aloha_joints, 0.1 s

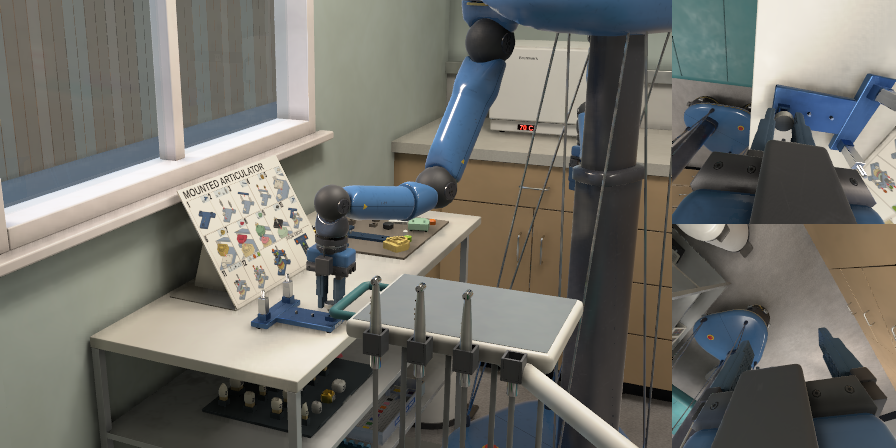R joints 45 -1 114 0 -114 -45, 319 -456 883, 0 0 -100, 0 -100 0, 94. L joints 97 23 78 2 -100 24, 27 710 857, 2 2 -100, 86 50 3, 27. Torso joints 711. Base. Camera -1419 1698 1563, 79 -55 -29, -57 -82 -1
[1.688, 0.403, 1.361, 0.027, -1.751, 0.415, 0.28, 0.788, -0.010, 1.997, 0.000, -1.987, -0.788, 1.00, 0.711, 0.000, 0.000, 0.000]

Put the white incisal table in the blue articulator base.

[1.689, 0.399, 1.348, 0.027, -1.734, 0.414, 0.22, 0.788, -0.010, 1.997, 0.000, -1.987, -0.788, 1.00, 0.711, 0.000, 0.000, 0.000]
